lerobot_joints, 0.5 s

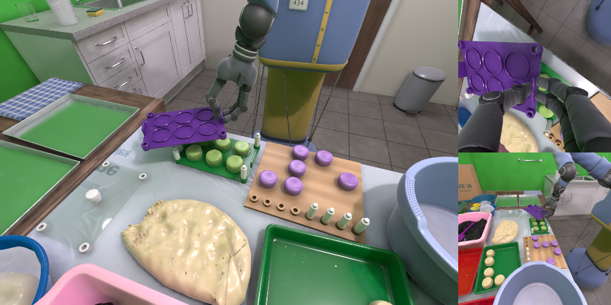R joints 121 30 -121 131 -81 3 69, 605 -217 130, 15 -30 -94, -41 85 -34, 2, tips 0 -13 176, 15 11 177, -15 11 177. Torso joints 562. Camera 1119 -44 520, -66 -20 -72, -27 96 -2
{"j1.pos": 121.0, "j2.pos": 29.8, "j3.pos": -121.3, "j4.pos": 131.4, "j5.pos": -80.7, "j6.pos": 3.4, "j7.pos": 68.7, "grip.pos": 1, "thumb_x.pos": 0.0, "thumb_y.pos": -13.4, "thumb_z.pos": 176.0, "index_x.pos": 15.2, "index_y.pos": 11.0, "index_z.pos": 177.2, "middle_x.pos": -15.2, "middle_y.pos": 10.5, "middle_z.pos": 177.4, "t1.pos": 562.4}

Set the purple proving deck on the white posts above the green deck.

{"j1.pos": 123.3, "j2.pos": 15.4, "j3.pos": -127.0, "j4.pos": 116.9, "j5.pos": -73.4, "j6.pos": 17.2, "j7.pos": 87.0, "grip.pos": 0, "thumb_x.pos": 0.0, "thumb_y.pos": 12.3, "thumb_z.pos": 162.1, "index_x.pos": 15.2, "index_y.pos": -7.3, "index_z.pos": 168.4, "middle_x.pos": -15.2, "middle_y.pos": -9.1, "middle_z.pos": 168.1, "t1.pos": 564.3}
